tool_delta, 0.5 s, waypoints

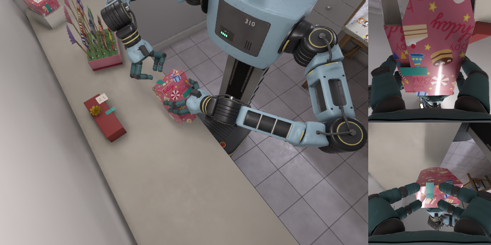R -116 581 463, 41 84 -35, 69 -3 73, 28, tips 19 -22 109, 19 22 109, -19 22 109, -19 -22 109. L -27 627 410, -64 50 58, -67 0 -74, 111, tips 19 61 130, 19 -67 130, -19 -66 131, -19 61 131. Base. Camera 1680, -2 90 43, 100 2 0

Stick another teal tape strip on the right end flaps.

R500501516500500500499t500499500i500500500m500500500r500500500 L500500500500500500485t499476504i498535506m498538506r499468503 B500500500
